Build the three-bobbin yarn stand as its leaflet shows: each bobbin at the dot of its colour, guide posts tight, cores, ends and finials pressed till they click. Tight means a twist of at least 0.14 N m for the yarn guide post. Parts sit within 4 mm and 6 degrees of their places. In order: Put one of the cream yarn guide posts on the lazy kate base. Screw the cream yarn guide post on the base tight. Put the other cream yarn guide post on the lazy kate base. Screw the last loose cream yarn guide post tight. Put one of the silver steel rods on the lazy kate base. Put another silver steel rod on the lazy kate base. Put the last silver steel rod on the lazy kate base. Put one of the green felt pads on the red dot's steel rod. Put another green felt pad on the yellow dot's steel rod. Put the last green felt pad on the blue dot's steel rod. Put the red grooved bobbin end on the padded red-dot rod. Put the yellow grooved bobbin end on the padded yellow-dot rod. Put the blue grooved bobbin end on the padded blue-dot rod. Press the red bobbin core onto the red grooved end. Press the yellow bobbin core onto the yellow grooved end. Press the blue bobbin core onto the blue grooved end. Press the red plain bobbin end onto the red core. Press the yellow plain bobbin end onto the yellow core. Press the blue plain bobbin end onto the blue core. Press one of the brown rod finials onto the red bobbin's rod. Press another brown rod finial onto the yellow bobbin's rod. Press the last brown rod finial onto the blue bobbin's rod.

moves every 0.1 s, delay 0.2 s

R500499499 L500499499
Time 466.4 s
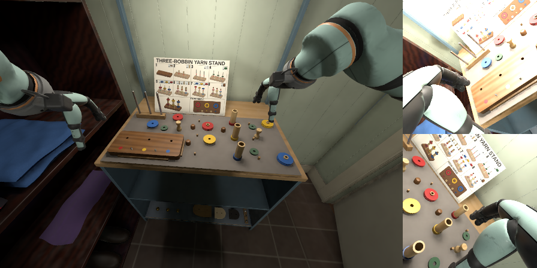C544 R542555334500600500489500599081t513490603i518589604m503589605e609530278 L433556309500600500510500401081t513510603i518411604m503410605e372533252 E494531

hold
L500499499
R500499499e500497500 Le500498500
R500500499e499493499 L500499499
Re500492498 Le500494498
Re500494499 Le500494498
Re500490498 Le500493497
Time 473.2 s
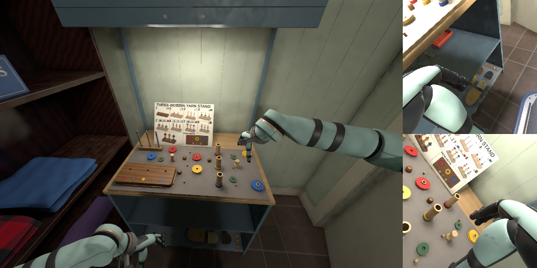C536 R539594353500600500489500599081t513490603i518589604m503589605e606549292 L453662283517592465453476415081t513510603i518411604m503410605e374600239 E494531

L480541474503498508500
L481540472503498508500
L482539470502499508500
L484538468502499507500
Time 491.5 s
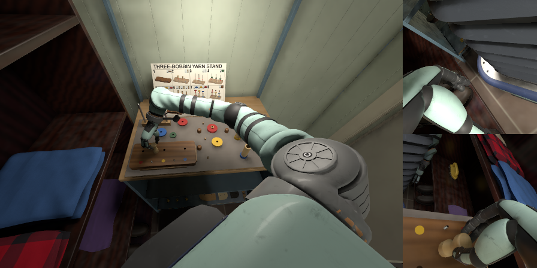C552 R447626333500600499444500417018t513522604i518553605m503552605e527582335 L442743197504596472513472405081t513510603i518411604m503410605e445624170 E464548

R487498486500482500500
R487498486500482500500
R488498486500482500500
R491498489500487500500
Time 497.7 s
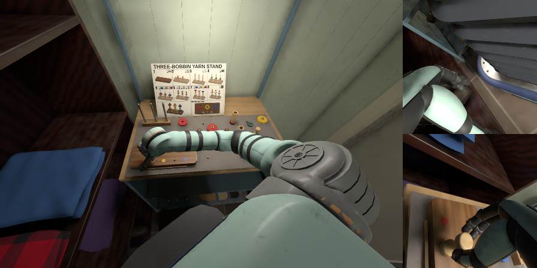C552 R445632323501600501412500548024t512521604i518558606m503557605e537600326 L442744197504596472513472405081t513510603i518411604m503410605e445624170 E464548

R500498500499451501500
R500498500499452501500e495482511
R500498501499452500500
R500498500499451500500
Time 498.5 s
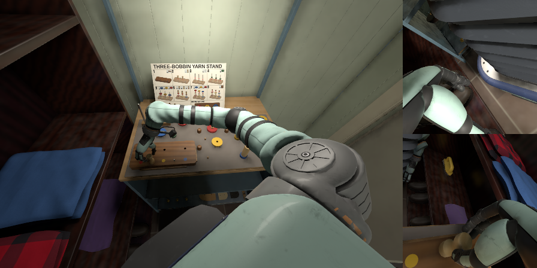C552 R445632323500600500446500416026t513520604i518559606m503559605e527586333 L442743197504596472513472405081t513510603i518411604m503410605e445624170 E464548

R500498498500451499500
R500498498500451499500
R501498499501451500500
R501498499501454500500
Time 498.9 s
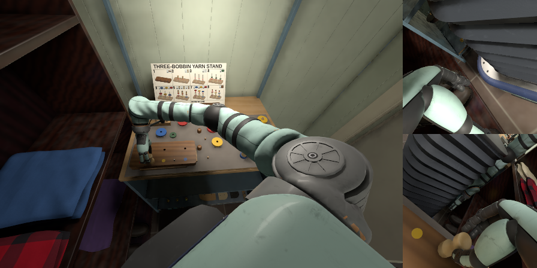C552 R445632323500600499518499402026t513520604i518559606m503559605e507579330 L443743197504596472513472405081t513510603i518411604m503410605e445624170 E464548

R501498499501472499500
R501498499501490499500
hold
R501499500
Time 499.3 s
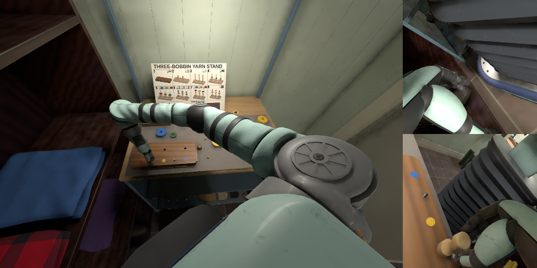C552 R445631323500600500558500419026t513520604i518559606m503559605e498576326 L443744197504596472513472405081t513510603i518411604m503410605e445624170 E464548

hold
hold
R501499499500501500500t500502501i499495500m500497500
R501499499500502500500t500504501i499494500m500495500
R501498500500503500500t500504500m500495499
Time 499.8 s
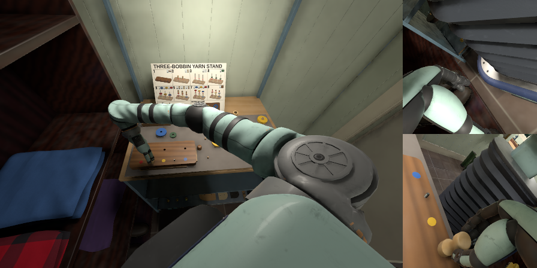C552 R445632323500600500558500419026t513520604i518559606m503559605e498576325 L443743197504596472513472405081t513510603i518411604m503410605e445624170 E464548

R501498500500506500500t500505499i500495498m500498499
R501499499500513500500t501515496i500488496m500497499
R501499500500521500500t503523492i499483494m500495498
R502498500500532501500t503522492
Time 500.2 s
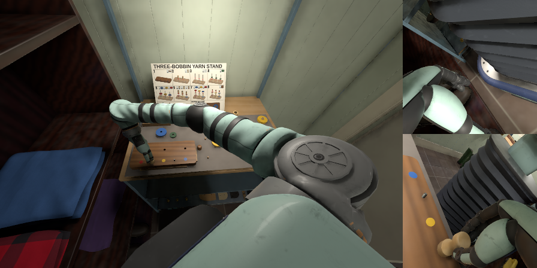C552 R445632323501600500548500412019t512522605i518554606m503554605e500577326 L443743197504596472513472405081t513510603i518411604m503410605e445624170 E464548

R502498499500542501500t504521493m500495498
R502498499500546500500t504519494i500485495m500496499
R501498499500547500500t505517494i500486495m500497499
R501498499500547501500t505516495i500488496m501498499
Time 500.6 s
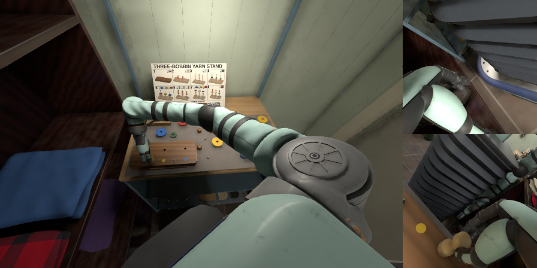C552 R445632323500600500500500400017t511524604i517554606m503552604e514582331 L443743197504596472513472405081t513510603i518411604m503410605e445624170 E464548

R502498499500547501500t505513497i499489497m501499500
R502498499499547501500t505512497i499490497
R502499499499547501500i499490497m500499500
R502499499500547501500t506510497i499491497e528506499
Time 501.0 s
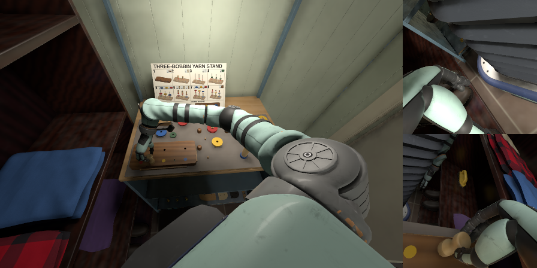C552 R445632323501600501433501425018t510523604i518554606m504552604e532586334 L443743197504596472513472405081t513510603i518411604m503410605e445624170 E464548

R502499498500547500500t505510498i499491498
R501499498500547500500e512513493
R501499498500546501500t505511497i499489497
R501499498501547501500i499490497
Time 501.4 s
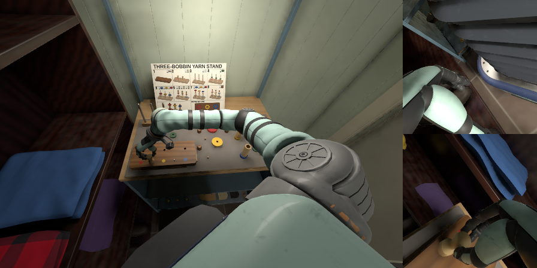C552 R445632323501600500400501497018t512523604i518555606m503552605e541590333 L442743197504596472513472405081t513510603i518411604m503410605e445624170 E464548

R500499498501548500500t505510497i499491497
R500499498500548500500t504509498m500499499
R500498498501544500500
R500498498501527499500t504512497i499489497
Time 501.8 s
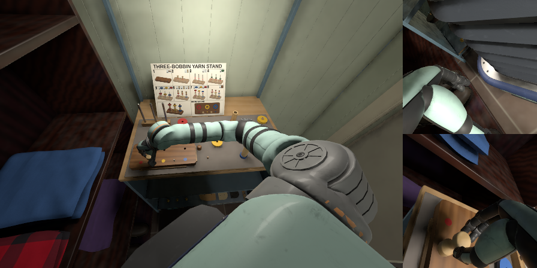C552 R445632323499600499423500564018t512523604i518555606m503552605e535599326 L442743197504596472513472405081t513510603i518411604m503410605e445624170 E464548

R499498498501509499500t505514496m500498499
Rt505515496i499488496
R500498498501500500500
hold
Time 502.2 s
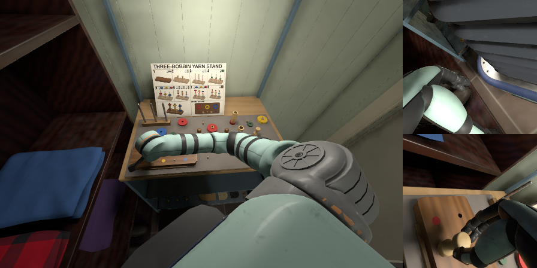C552 R445632323500600500441500580018t512523604i517554606m503552604e530603321 L442743197504596472513472405081t513510603i518411604m503410605e445624170 E464548

Rt504514496
Rt503510498i500491498m500499500
Rt501504499i500497499
R500499499500497500500t500499500i500501500m500501500
R500499499500489500500t500499500i500501500m500501500
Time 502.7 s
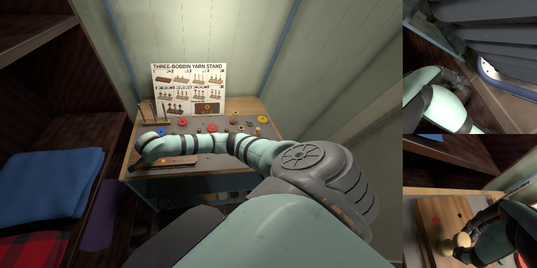C552 R445632323499600500441500581018t512523604i517555606m503552604e530604321 L442743197504596472513472405081t513510603i518411604m503410605e445624170 E464548

R500499498500481499500t500498500i500502500m500502500
R500499499500468499500t501498500i500502500m500503500
R501499500500457500500t500497500i500503500m500503500
R501498500500453501500t500499500i500502500
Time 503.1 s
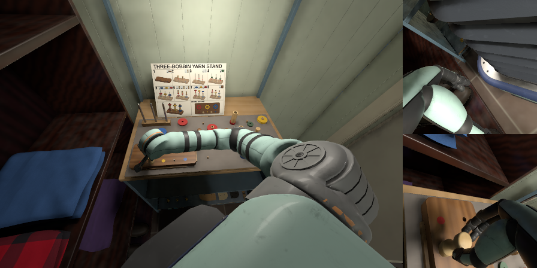C552 R445632323501600500419500559023t512521604i517557606m503555605e536598327 L442744197504596472513472405081t513510603i518411604m503410605e445624170 E464548

R501498500499452500500i500502499m500502500
R501498501499452500500i500500499e502478513
R500498501499452500500m500502501
R500498500499453500500
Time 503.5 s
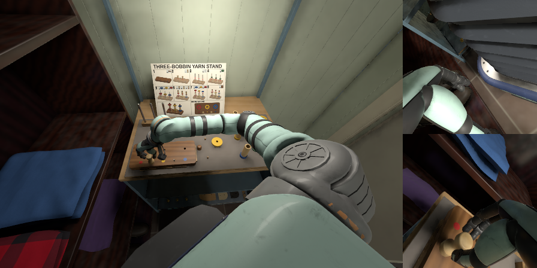C552 R445632323501600501402501481027t512519604i517559605m503558605e540588334 L442744197504596472513472405081t513510603i518411604m503410605e445624170 E464548

R500498500499452500500
R500498499499451500500e468497498
R500498499499452500500
R500498499500452500500
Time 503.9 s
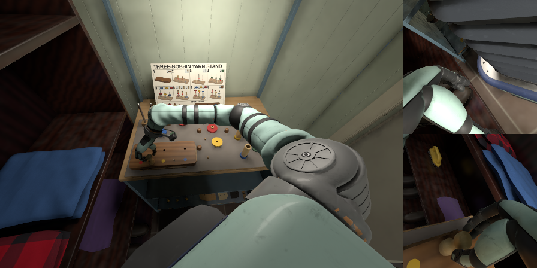C552 R445632323500600500433500426027t512519604i517559605m503559605e530584335 L442743197504596472513472405081t513510603i518411604m503410605e445624170 E464548

R500498498500452500500
R501498498500452499500
R501498499500451499500
R501498499501451499500
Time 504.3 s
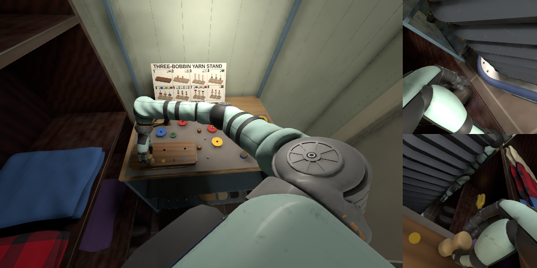C552 R445632323499600499500499400027t512519604i517559605m503559605e512580332 L443743197504596472513472405081t513510603i518411604m503410605e445624170 E464548

R501498499501455499500
R500498499501472499500
hold
R502499500501498500500
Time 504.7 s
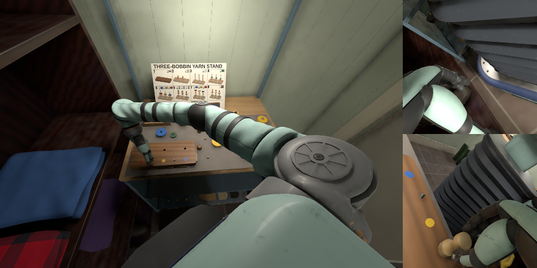C552 R445632323500600499557499418027t512519604i517559605m503559605e498575326 L443743197504596472513472405081t513510603i518411604m503410605e445624170 E464548

hold
hold
R501498499500501500500t500503500i500498500m500497500
R501498499500502500500t500505500i500496500m500494500
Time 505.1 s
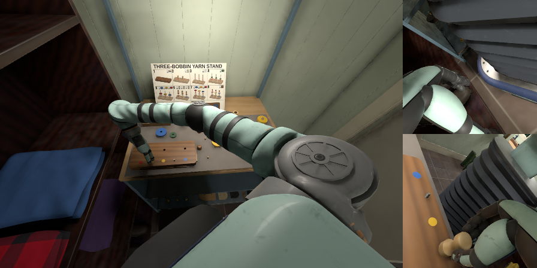C552 R445632323500600500558500419027t512519604i517559605m503559605e498575325 L443743197504596472513472405081t513510603i518411604m503410605e445624170 E464548

R501499499500503500500t500505500i500496500
R501499500500506500500t501500500i500496500
R501499500500513500500t501506498i500497499m500498499
R501499500500520500500t502518494i500490497m501495497
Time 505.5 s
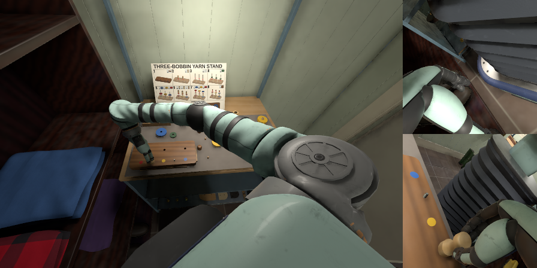C552 R445632323500600500551500414021t512522605i518556605m503554606e499575326 L443743197504596472513472405081t513510603i518411604m503410605e445624170 E464548

R501499500500532500500t503527489i499484494m501492496
R501499499500542500500t503526490
R502498499500546501500i499484494m500492497
R502498499500547501500
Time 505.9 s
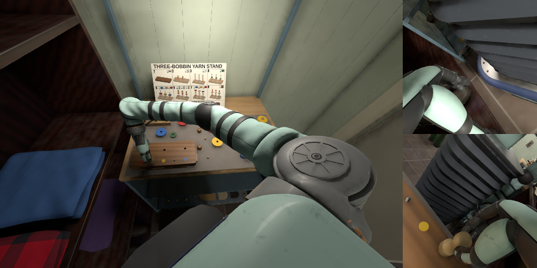C552 R445632323501600500509500400017t512524604i517555605m504553605e509579331 L443743197504596472513472405081t513510603i518411604m503410605e445624170 E464548

R501498499499547501500t503524491i500485495
R501498499499547501500t504522492i500486495m501493497
R501499499500547500500t503520493i499487496m501494498
R501499499500547500500t503519494i499489497
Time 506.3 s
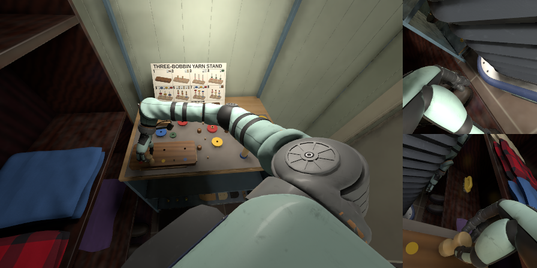C552 R445632323500600500440500420017t512525604i518555605m503553605e528584335 L442743197504596472513472405081t513510603i518411604m503410605e445624170 E464548

R501499499500547501500t503517494
R501499499500546501500t503516495i499490497m500495498
R501499499500546501500t503515495e511511494
R500499499500547500500t503514496i499490497
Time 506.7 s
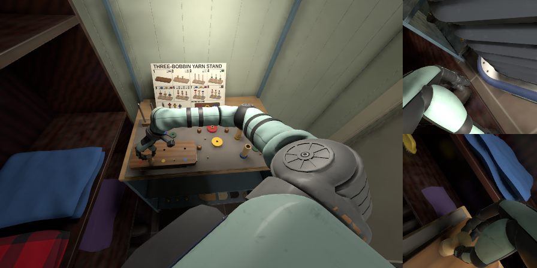C552 R445632323500600500402500479017t512525604i518555605m503553605e540584336 L442743197504596472513472405081t513510603i518411604m503410605e445624170 E464548

R500499499501548500500
R500499499501547500500t503515495
R500499499501547500500
R500499499501544500500t502517495i499489497
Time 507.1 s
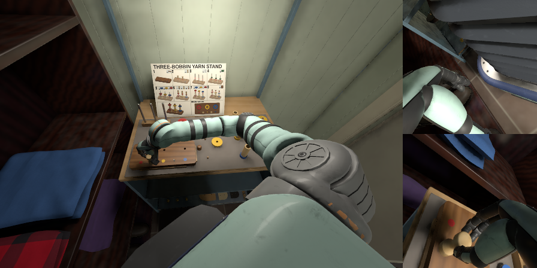C552 R445632323500600499413500549018t513524604i518555605m503553605e538593330 L442744197504596472513472405081t513510603i518411604m503410605e445624170 E464548

R500498499501527500500t502518494i499488496
R500498499502510499500m500495498
Rt503518494
hold
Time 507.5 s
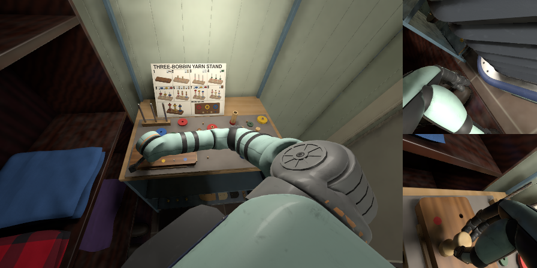C552 R445632323499600500441500581017t512524604i518555605m503553605e531600324 L442744197504596472513472405081t513510603i518411604m503410605e445624170 E464548

R500498500500499500500t503514496i500491497m501496498
R500499500t501505499i500497499m500499499
R500499500500497500500t500499500i500501500m500501500
R500499500500490500500t500499500i500502500m500502500
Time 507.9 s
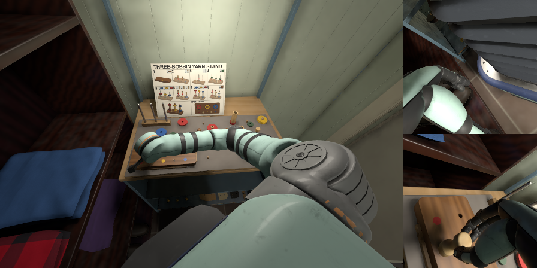C552 R445632323500600500440500580018t512524604i518555605m503553605e530600324 L442744197504596472513472405081t513510603i518411604m503410605e445624170 E464548

R500499500500481500500t500499500i500502500m500502500
R501499500500468500500t500498500i500502500m500503500
R502499500500457500500
R501498500500453500500i499500500
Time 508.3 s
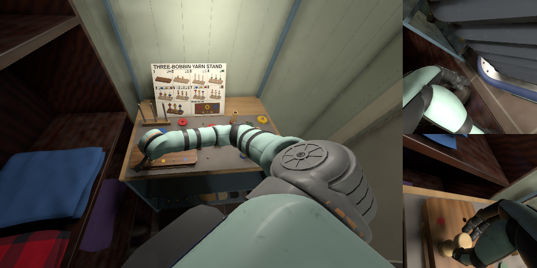C552 R445632323500600500419500559023t512521604i518558605m503556605e536595329 L442744197504596472513472405081t513510603i518411604m503410605e445624171 E464548

R501498500499452500500m500502500
R501499500499452500500i500501500e502478512
R500498500499452500500
R500498500499452500500
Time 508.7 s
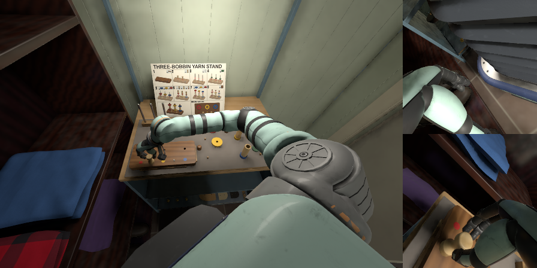C552 R445632323501600501400501490026t512520604i517558605m503558605e540584335 L442744197504596472513472405081t513510603i518411604m503410605e445624170 E464548

R500497500499452501500e477497500
R500498499499452500500
R500498499499452500500
R500498499499451500500t501499500m501500500
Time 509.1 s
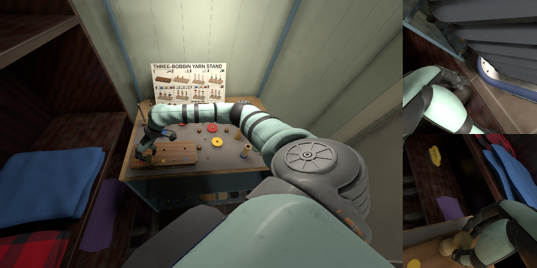C552 R445632323500600501439500420026t512520604i518559605m503559605e530581336 L442743197504596472513472405081t513510603i518411604m503410605e445624170 E464548

R500498499500451500500
R500498498500452499500
R501498498500452499500
R501498499501452500500
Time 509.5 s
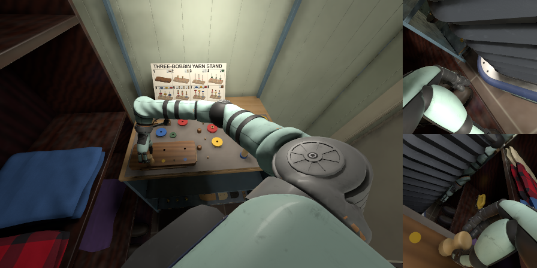C552 R445632323500600499500499400027t513520604i518559605m504559605e512578332 L443743197504596472513472405081t513510603i518411604m503410605e445624170 E464548

R501499499501455500500
R501499499501471499500
hold
hold
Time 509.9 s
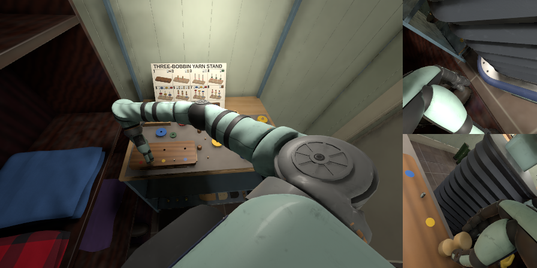C552 R445632323500600499557499418027t513519604i518559605m504559605e498575326 L443743197504596472513472405081t513510603i518411604m503410605e445624170 E464548

hold
R501498500
Rt500502500i500498500m500498500
R501499499500501500500t500505500i500496500m500496500
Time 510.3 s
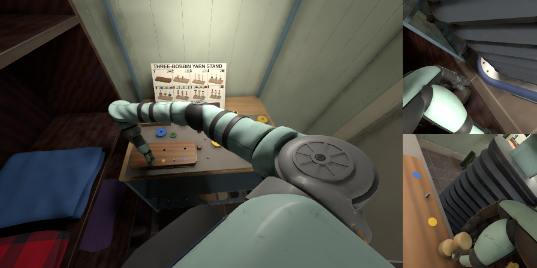C552 R445632323500600500558500418027t513519604i518559605m504559605e498574326 L443743197504596472513472405081t513510603i518411604m503410605e445624170 E464548

R501499499500502500500
R501498500500503500500t500504500i500496500m500496500
R501498500500505500500t500505499m500499500
R501499499500512500500t501517495i499489497m500496499
R501499499500521500500t503528488i499482493m500492496
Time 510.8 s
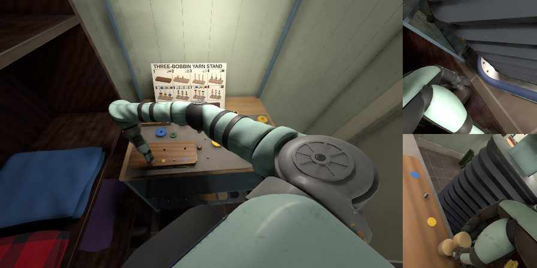C552 R445632323501600500554500416020t513523605i518556605m504555605e498574326 L443743197504596472513472405081t513510603i518411604m503410605e445624170 E464548

R502499499500532501500
R502498499500542501500t504527489i499482493m500492497
R502498499500546500500t505525490i499483494
R502498499500547500500i499484494m500494498
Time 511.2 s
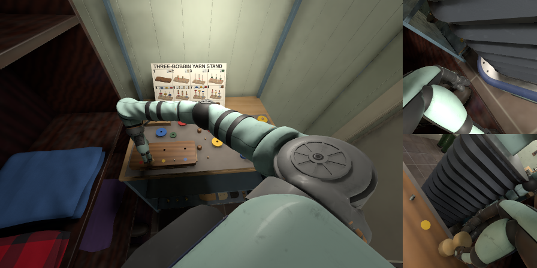C552 R445632323500600500518500402017t511525604i518555605m503553604e510578331 L443743197504596472513472405081t513510603i518411604m503410605e445624170 E464548

R501498499500547501500t505522492i500486495
R501499499499548501500t504520493i500487496m501495499e542505508
R501499499499548501500t504519494i500488496m501496499
R501499499500547501500t504517495i499489497m501497499
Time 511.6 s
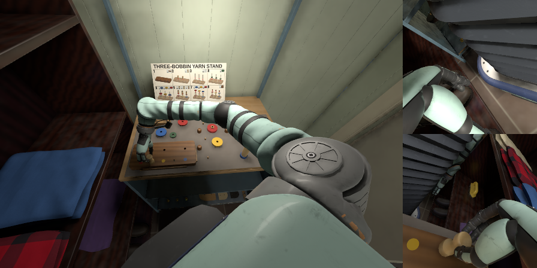C552 R445632323501600501448501414017t512524604i517555605m503553604e528581336 L443743197504596472513472405081t513510603i518411604m503410605e445624170 E464548

R501499499500547501500t504516495
R501499499500547501500t503515496i499490497e520505499
R501499498500546501500t503514496m500497499
R501499498500547500500
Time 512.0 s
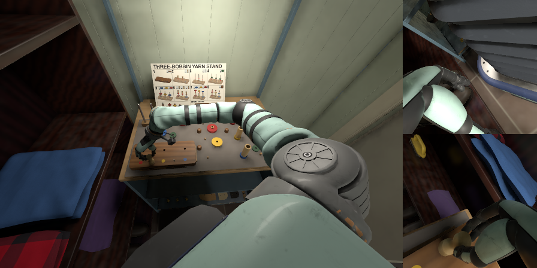C552 R445632323501600500404501470018t513524604i517556605m504553605e539581337 L442744197504596472513472405081t513510603i518411604m503410605e445624170 E464548

R500499498500548500500
R500499499501547501500
R500499499501547500500
R500499499501544500500
